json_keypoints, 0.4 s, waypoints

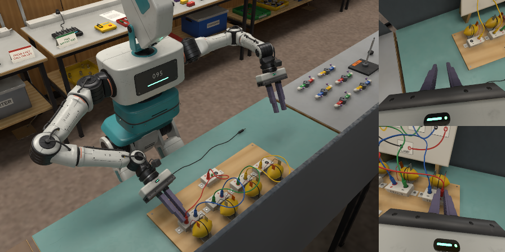R 563 -213 57, 86 13 -49, 15 -99 0, 11. L 451 417 152, 55 -11 -83, -20 -98 0, 30. Base. Camera 1144 -640 1035, -61 49 -63, 64 77 -2
{"right": {"points": [459.7, -229.2, 115.5, 560.7, -198.0, 56.7, 565.4, -228.3, 56.6]}, "left": {"points": [385.0, 430.6, 251.5, 446.6, 392.8, 152.5, 456.4, 442.0, 152.5]}, "base": [0.0, 0.0, 0.000]}

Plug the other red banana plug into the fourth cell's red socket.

{"right": {"points": [458.8, -229.3, 119.8, 558.8, -192.7, 60.8, 565.1, -233.8, 60.6]}, "left": {"points": [385.0, 430.5, 251.9, 446.6, 392.8, 152.9, 456.4, 442.0, 152.9]}}
